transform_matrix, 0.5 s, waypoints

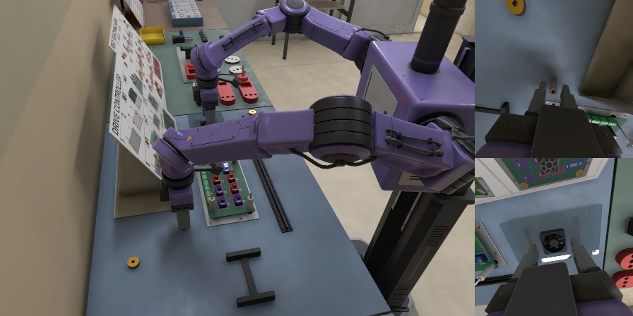R 572 -193 62, 0 0 -100, 24 -97 0, 66. L 601 209 41, 0 0 -100, 24 -97 0, 31. Base. Camera 478 766 696, 0 -77 -64, -100 -2 3
right matrix: 0.971 0.237 0.002 0.572 0.237 -0.971 -0.002 -0.193 0.001 0.002 -1.000 0.062; gripper: 0.066
left matrix: 0.970 0.242 -0.001 0.601 0.242 -0.970 0.002 0.209 -0.001 -0.002 -1.000 0.041; gripper: 0.031
base: 0.000 0.000 0.000

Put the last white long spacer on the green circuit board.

left matrix: 0.970 0.243 0.000 0.601 0.243 -0.970 0.001 0.209 0.000 -0.001 -1.000 0.038; gripper: 0.000
